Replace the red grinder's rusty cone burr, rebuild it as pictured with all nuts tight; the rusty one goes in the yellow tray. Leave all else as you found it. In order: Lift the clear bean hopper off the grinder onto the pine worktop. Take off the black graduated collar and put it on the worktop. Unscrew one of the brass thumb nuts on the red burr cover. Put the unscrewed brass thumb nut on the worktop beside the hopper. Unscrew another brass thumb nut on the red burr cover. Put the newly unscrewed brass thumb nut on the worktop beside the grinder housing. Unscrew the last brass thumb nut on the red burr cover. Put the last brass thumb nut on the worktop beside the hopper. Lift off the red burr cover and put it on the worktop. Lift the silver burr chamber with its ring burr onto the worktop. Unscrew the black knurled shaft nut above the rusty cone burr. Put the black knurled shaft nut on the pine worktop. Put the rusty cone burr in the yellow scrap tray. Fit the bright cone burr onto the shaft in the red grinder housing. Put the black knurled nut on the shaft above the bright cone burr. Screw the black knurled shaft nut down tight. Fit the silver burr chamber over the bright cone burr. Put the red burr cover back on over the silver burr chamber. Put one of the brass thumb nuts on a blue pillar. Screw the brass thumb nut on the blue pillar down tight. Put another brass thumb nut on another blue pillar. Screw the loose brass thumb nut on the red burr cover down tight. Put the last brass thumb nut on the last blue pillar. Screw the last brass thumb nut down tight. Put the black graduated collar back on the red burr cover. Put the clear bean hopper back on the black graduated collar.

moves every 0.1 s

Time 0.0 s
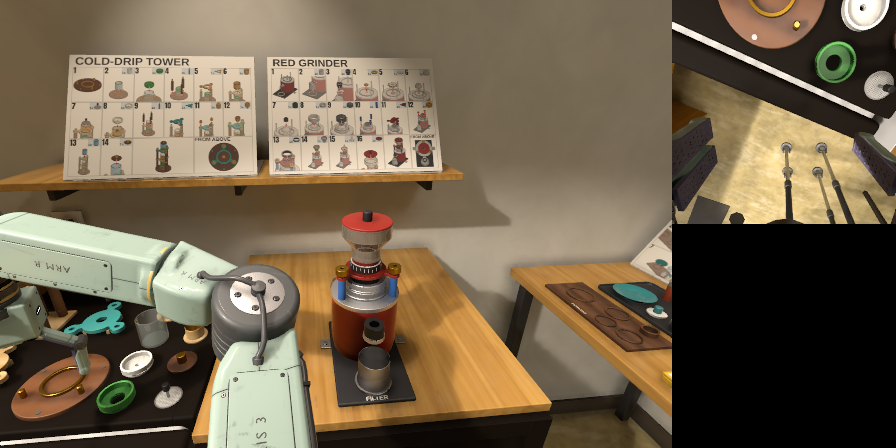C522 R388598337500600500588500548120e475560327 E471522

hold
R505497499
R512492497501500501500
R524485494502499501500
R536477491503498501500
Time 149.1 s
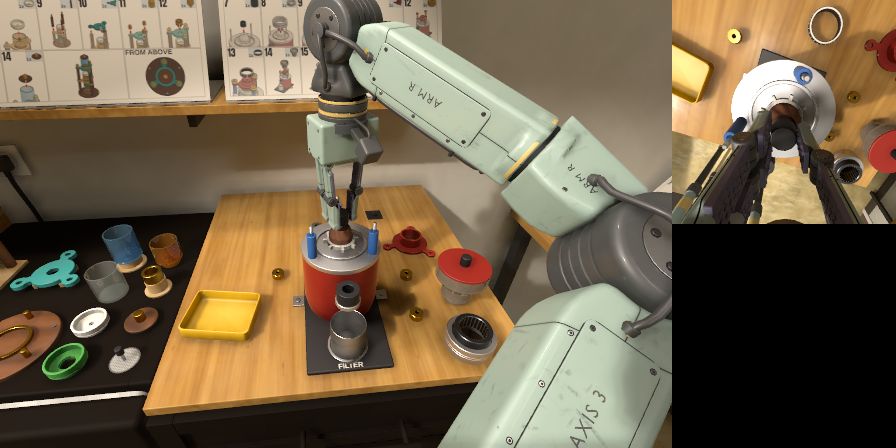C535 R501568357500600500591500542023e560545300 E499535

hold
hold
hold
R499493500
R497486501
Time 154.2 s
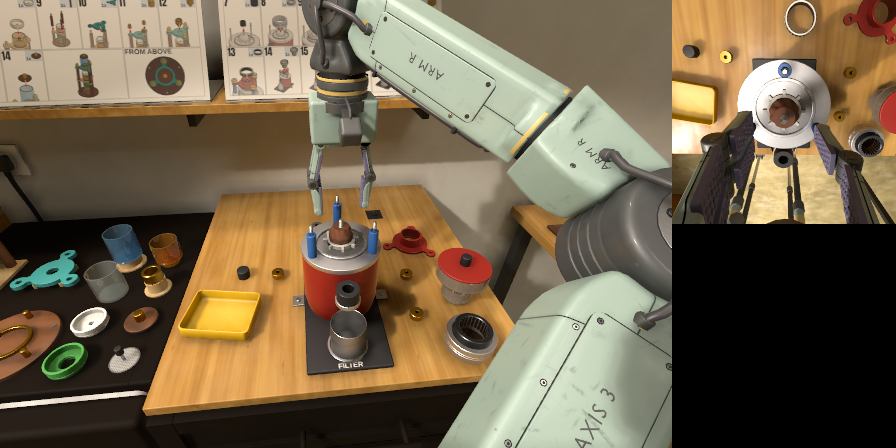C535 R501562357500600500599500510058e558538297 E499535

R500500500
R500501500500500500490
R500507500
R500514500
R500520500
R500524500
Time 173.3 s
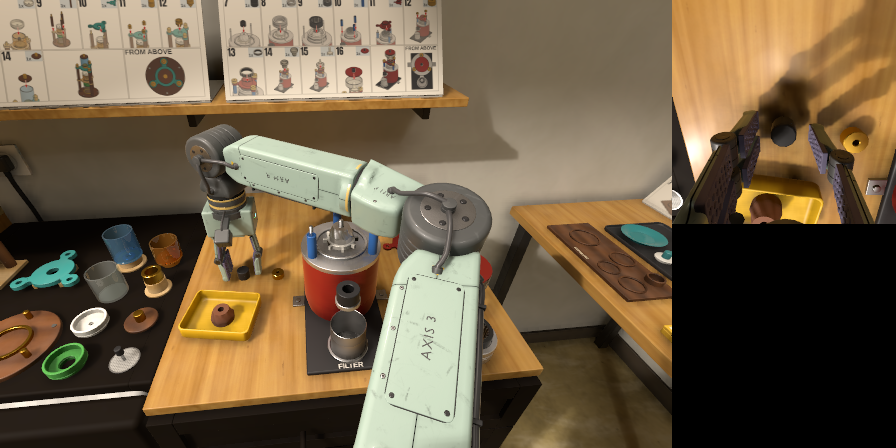C535 R451612372500600500600500509048e529557326 E499535

hold
hold
R500500500500500500474
hold
hold
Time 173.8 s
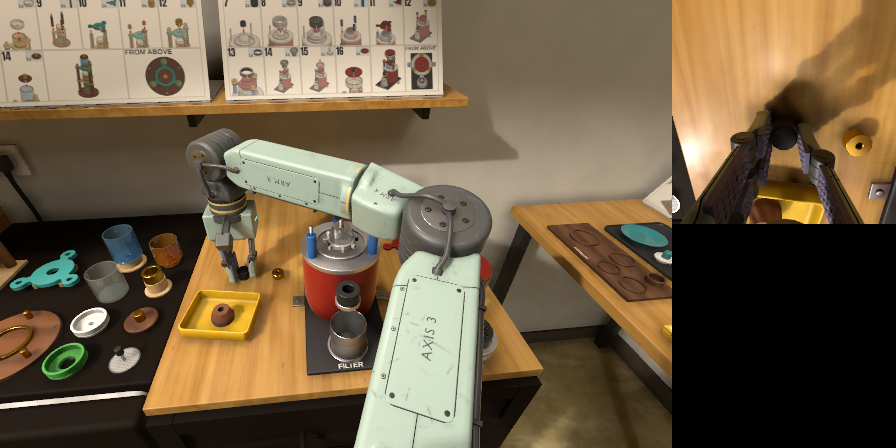C535 R451613372500600500600500509024e530558326 E499535

hold
hold
hold
hold
hold
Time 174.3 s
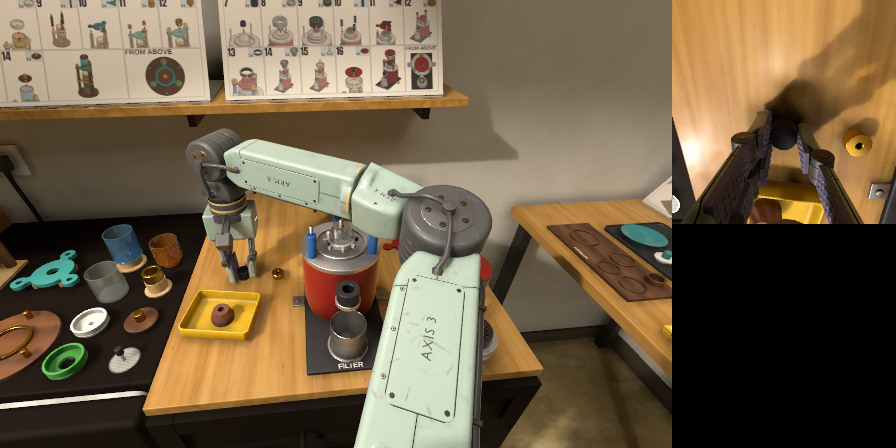C535 R451613372500600500600500509023e530558326 E499535

R500490500
R500478500
R500462500500498499500
R501450500500497499500
R504446499500496500500
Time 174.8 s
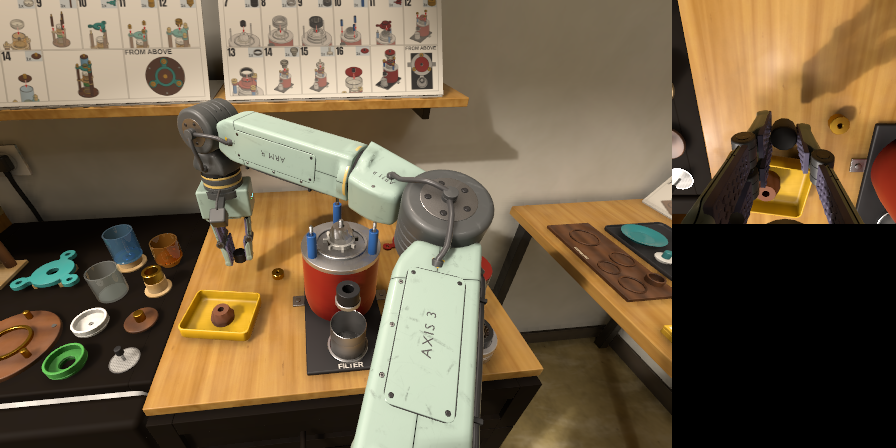C535 R452598372500600500599500511023e527551325 E499535

R508445497500496500500
R516446495500495500500
R523450493500495500500e508476485
R533457490500495500500
R540465488500495500500
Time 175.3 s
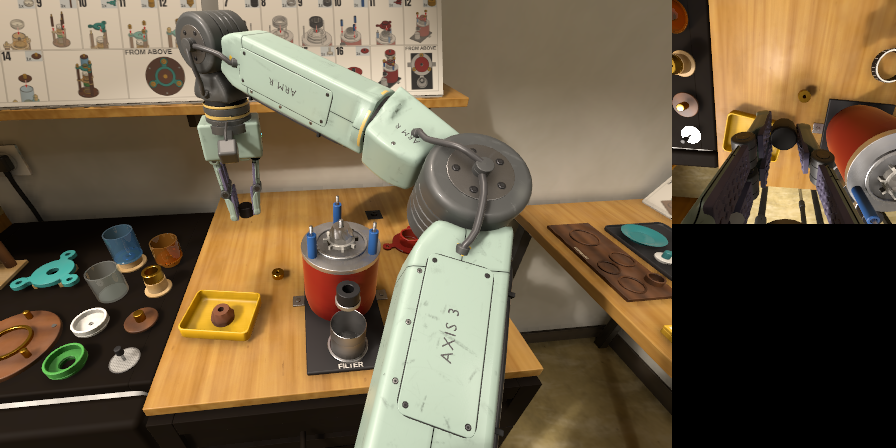C535 R462571369500600501598500520023e531539318 E499535

R548474486499495499500
R551483485499495499500
R554490484499495500500
R554496483499495500500
R550500485499496499500
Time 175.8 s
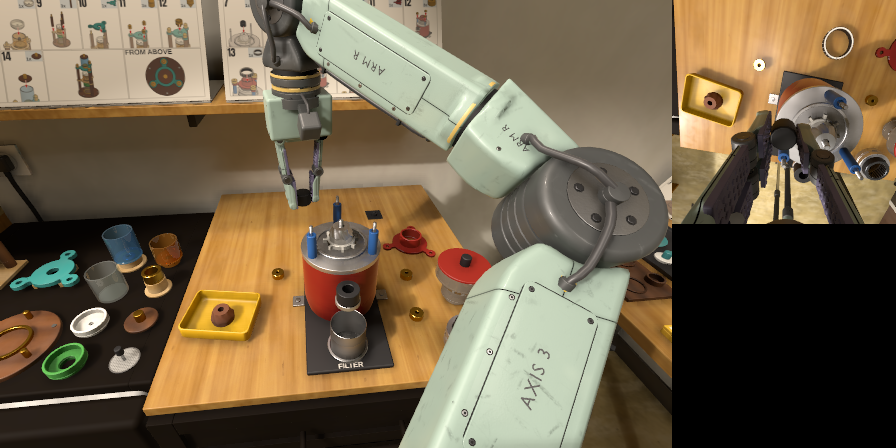C535 R488562360499600500596500529023e550539306 E499535

R542502487500497499500
R525508492e518505485
R512512497
R503509500
hold
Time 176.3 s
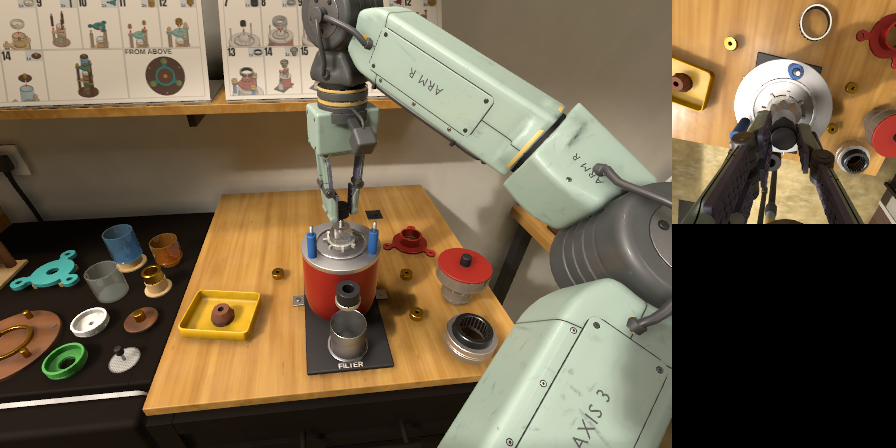C535 R501565356500600500595500531023e559542299 E499535

hold
hold
R500504500
R500507500
R500508500499499501500
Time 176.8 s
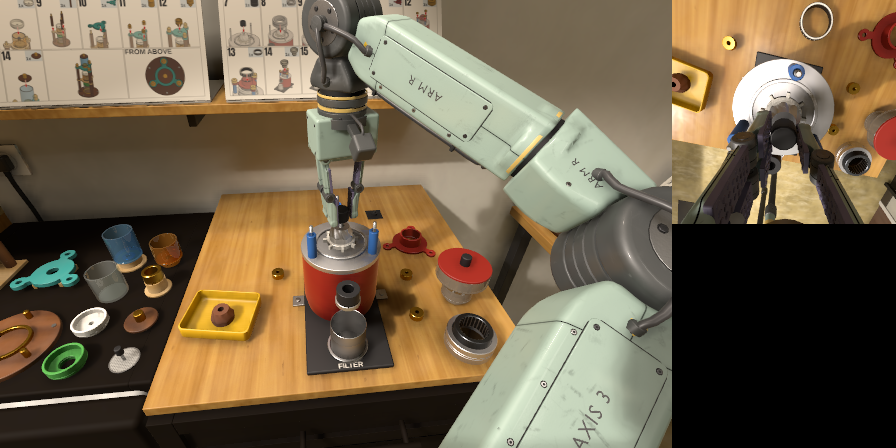C535 R501566356500600500595499531023e559543299 E499535

R500508500
R500505500500500500500
hold
hold
R500501500500524500500
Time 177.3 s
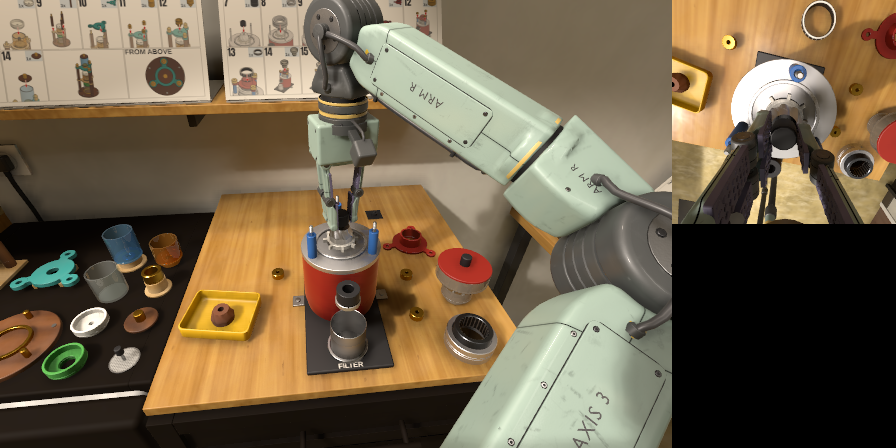C535 R501568357500600500596500529023e560544299 E499535

R500501500500548500500
R500501500500560499500
R500501500500560500500
R501501500500560500500e498487491
R501501500500560499500e500498499
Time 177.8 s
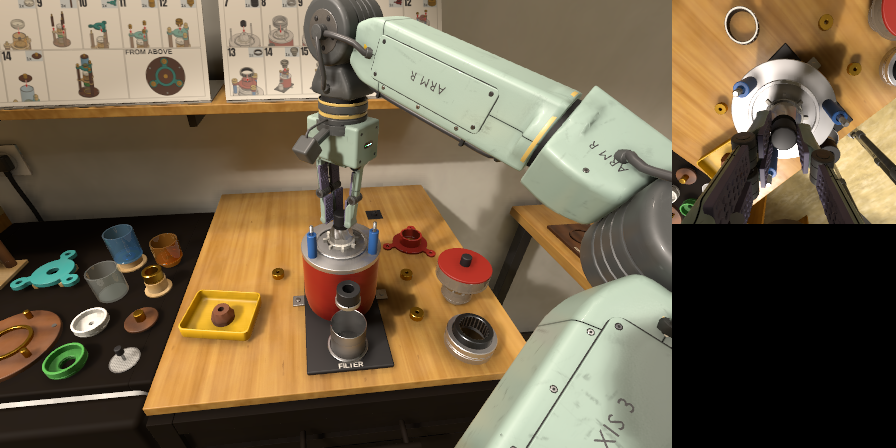C535 R501568357500600500571501430023e559536293 E499535

R501501500500559500500e501502501
R501501500500559500500e500499499
R501501500499560500500e499499500
R501501499499559500500e500499499
R501501499499560500500e500500500
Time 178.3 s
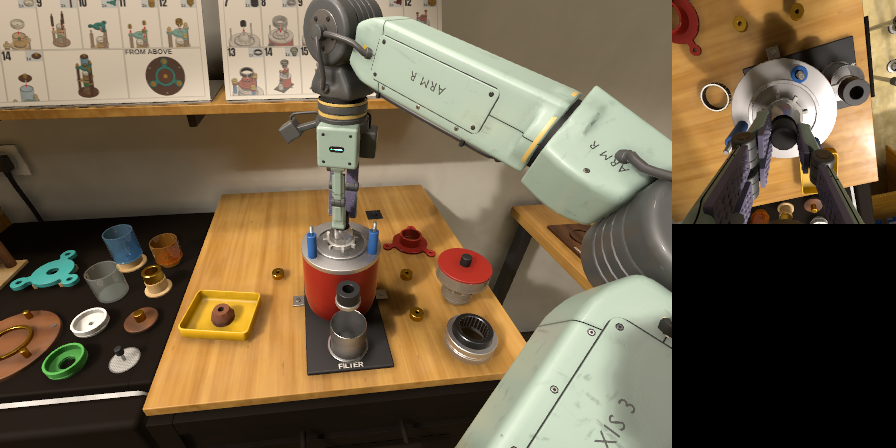C535 R501569357499600501481501402023e559536293 E499535

R501501499499560500500e500503502
R501501499499560500500e500500500
R501501499499560500500e500499500
R501500499499559500500e501502501
R501500499499560500500e500502501
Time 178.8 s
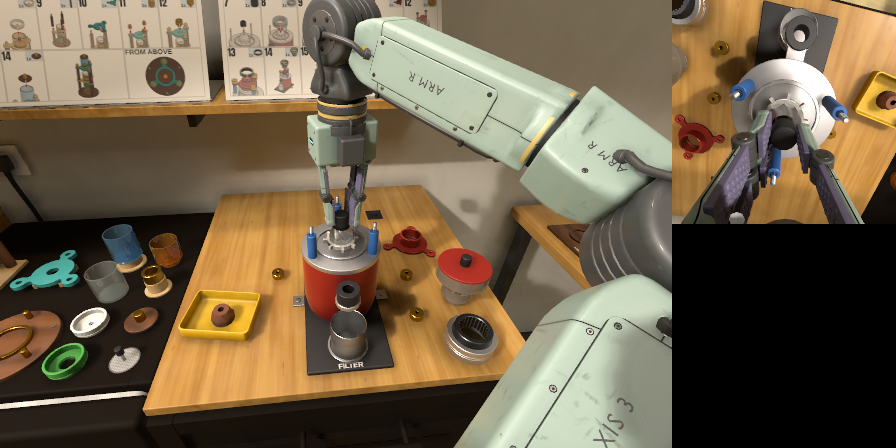C535 R501569357500600501402500482023e559535293 E499535

R501500498499560500500e500501500
R501500498499559500500e500500500
R501500498499558500500e500499499
R501500498500559500500e501500500
R500500498500561500500e502503501
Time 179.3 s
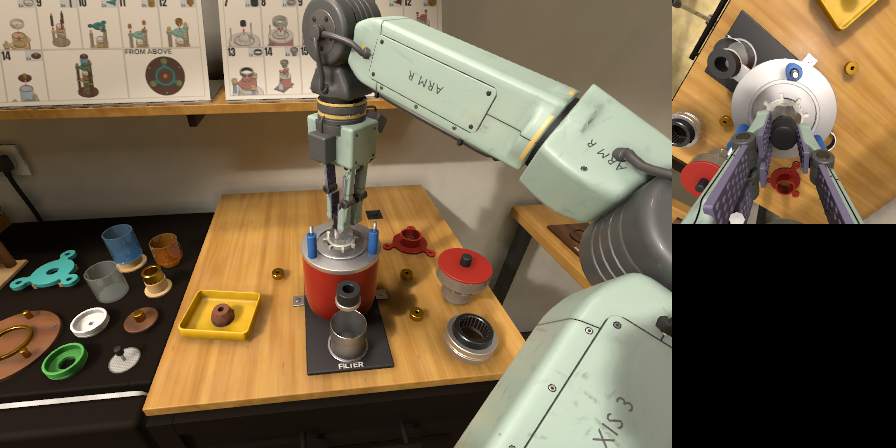C535 R501569357501600500438500579023e559535293 E499535

R500500498500559501500e500498498
R500500499500559501500e501500498
R500500499500556500500e500496496
R500500499500537500500
R500500499500513500510
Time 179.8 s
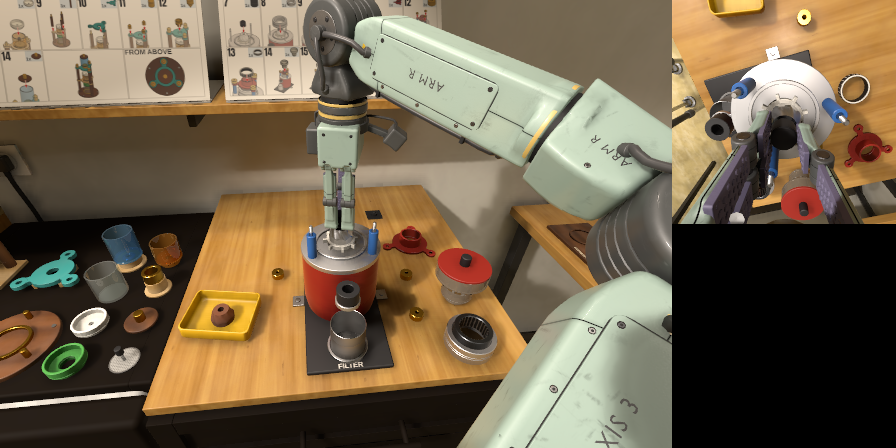C535 R501569357500600500518500598023e558534292 E499535

R500500499500480500507
R500500499500454500500
R500500500500442500500
R500500500500441500500
R500500500500440500500
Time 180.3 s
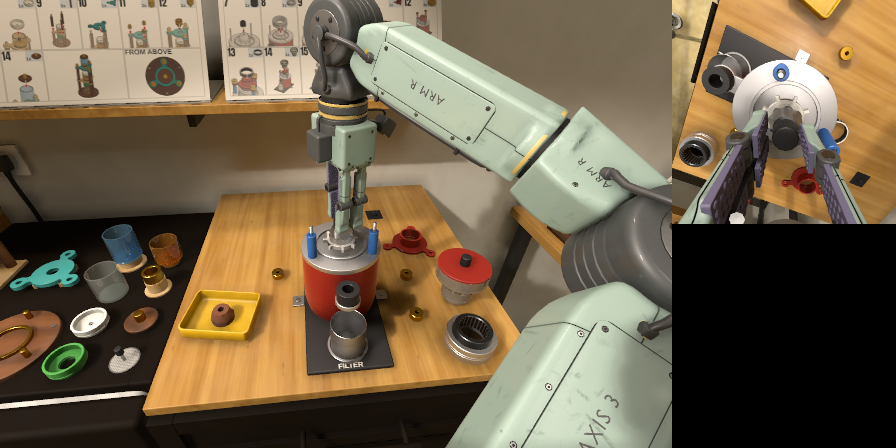C535 R501569356500600500439500579030e560541297 E499535

R500500500500439500500e500511508
R500500500500440500500e499500501
R500500500500441500500e499500501
R500500500500441500500e500499499
R500501500500441500500e500500500
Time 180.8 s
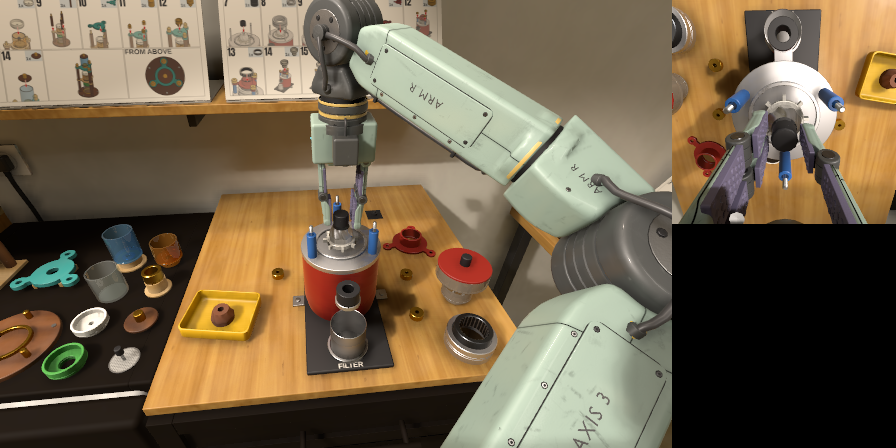C535 R501569356500600500402500482030e560544299 E499535

R500500500500441500500e500500500
R500500500500441500500e500499500
R500500500500441500500e500499499
R500500500500440500500e500498498
R500500500500439500500e500499499
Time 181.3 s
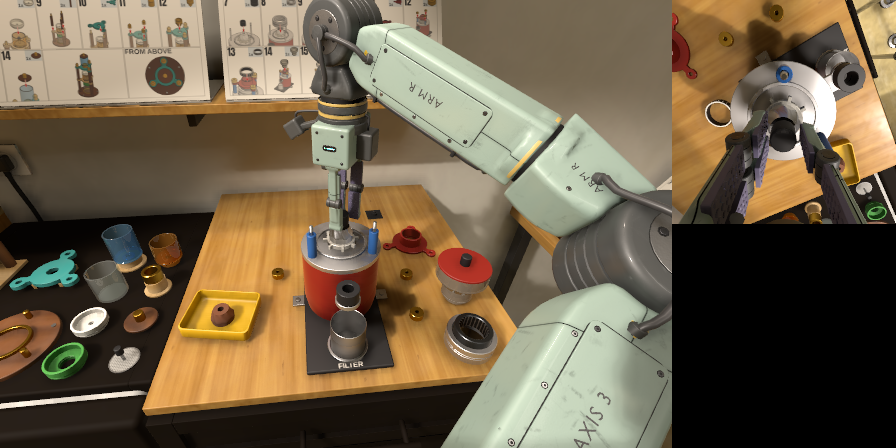C535 R501569356500600500470500405030e560544299 E499535

R500500500500440500500e501501500
R500500500500440500500e501500499
R500500500500441500500e500502501
R500500500500441500500e500500500
R500500500500440500500e500501501
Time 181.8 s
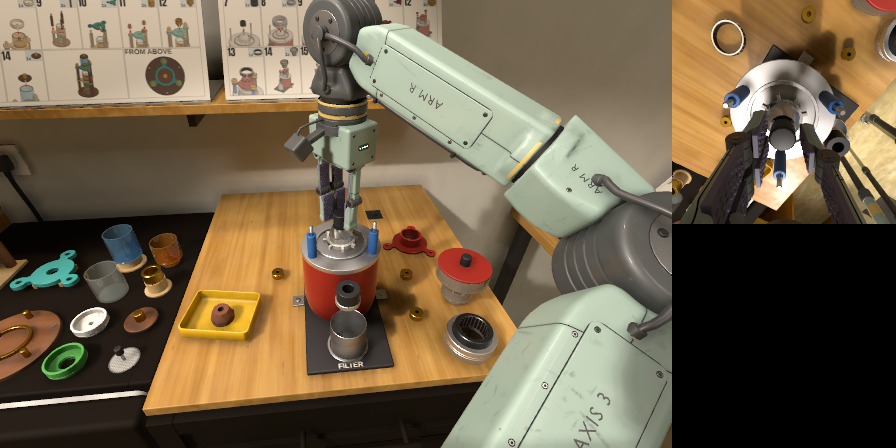C535 R501569356500600500570500429030e560544299 E499535

R500500500500441500500e500500500
R500500500500440500500e500499499
R500500500500440500500e500502501
R500500500500445500484
R500500500500462500500e500507505
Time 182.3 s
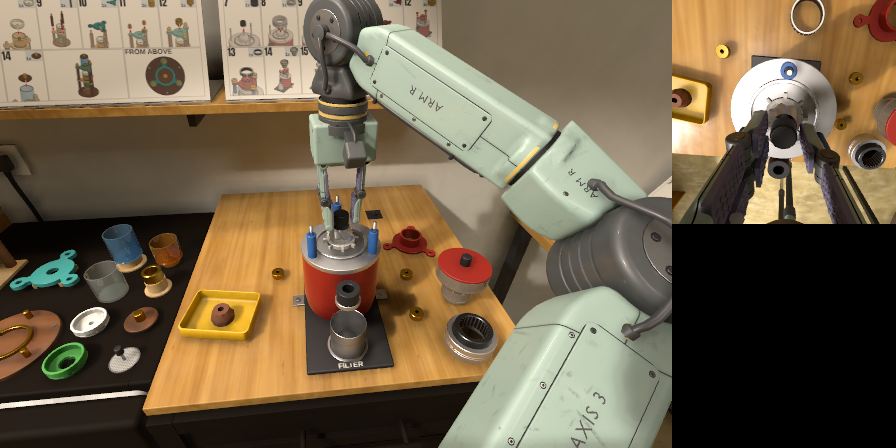C535 R501569356500600500597500525029e560546300 E499535

R500500501500484500500e500497499
R500499500500496500500
hold
hold
hold
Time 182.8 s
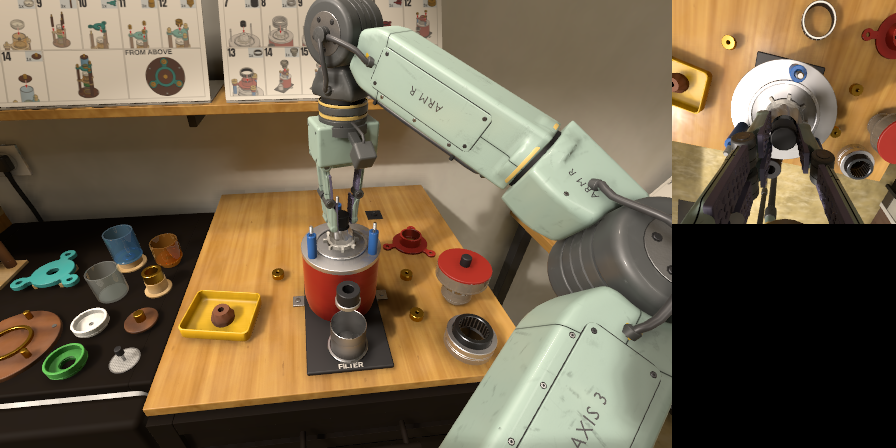C535 R501569356500600500595500532023e560546300 E499535

hold
R500499500500524500500
R500499500500548500500
R500499500500560500500e497475484
R500499500500559500500
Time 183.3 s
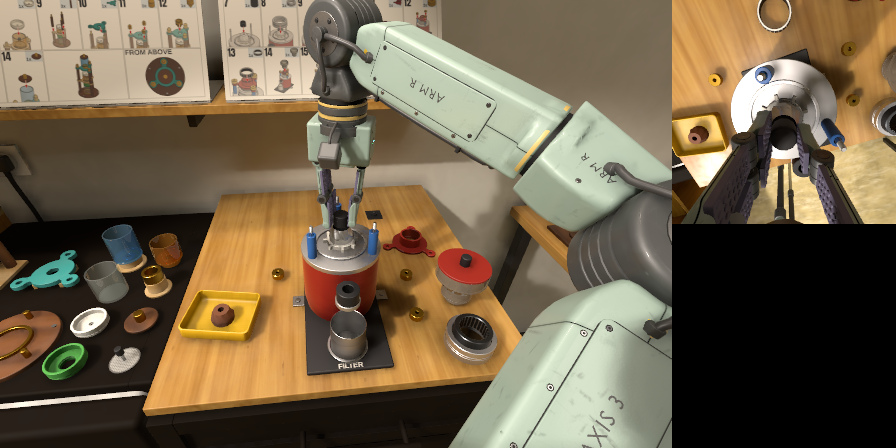C535 R501569356500600500594500466023e560540296 E499535

R501499500500559500500e498487491
R501499500500559500500e499494496
R501499500500559500500e499497498
R501499500500560500500e500501501
R501499500500559500500e500502502
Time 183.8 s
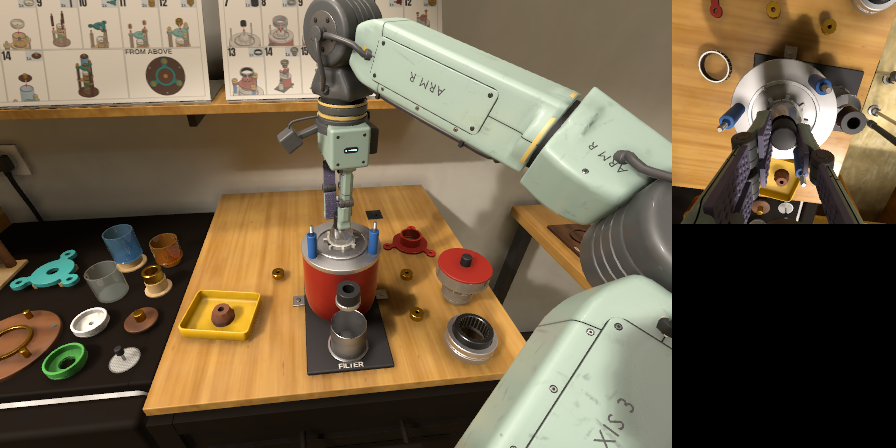C535 R501569356500600500515500401023e559536293 E499535

R501499499500560500500e500500500
R501499499500561500500e500501501
R501499499500559500500e500499499
R501499499500559500500e500498498
R501499499499561500500e500501501
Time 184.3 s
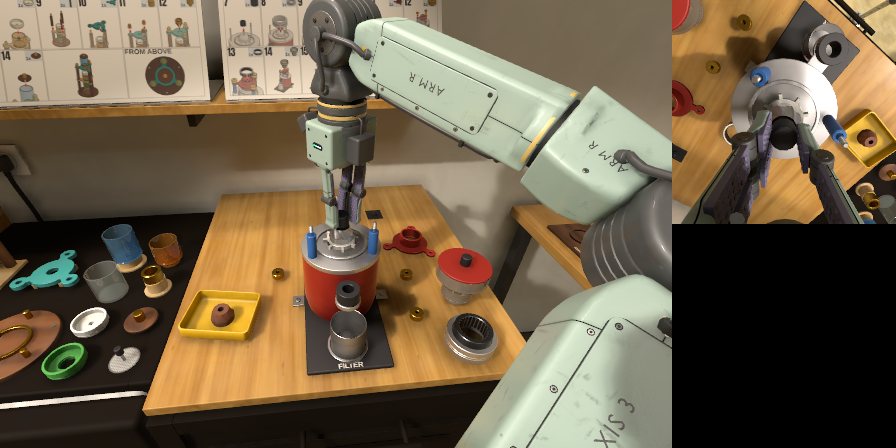C535 R501569357500600501419500442023e559535293 E499535

R501499499499559500500e500502502
R501499498500559500500e500499499
R501499498500560500500e500500499
R501499498499560500500e500499499
R501499498499560500500e500499500
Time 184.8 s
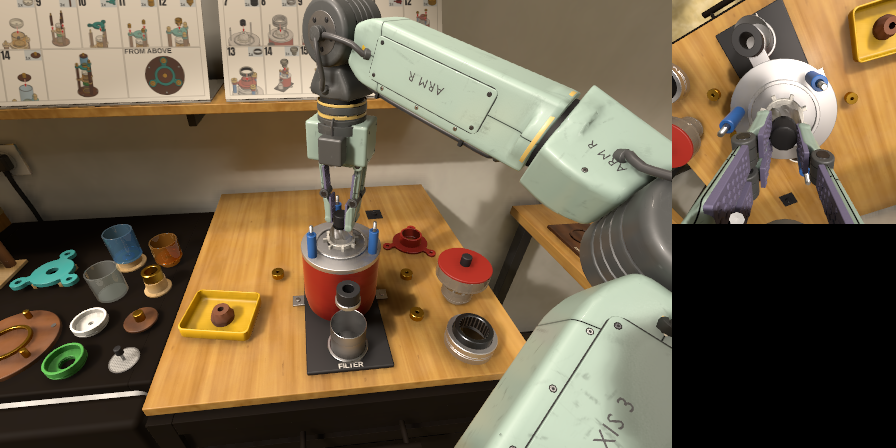C535 R501569357500600500411500545023e559535293 E499535

R501499498499559500500e501503502
R500499498500560500500e500500499
R500499498500561500500e500499498
R500499498500559501500e501501500
R500499499500556501500e501499499
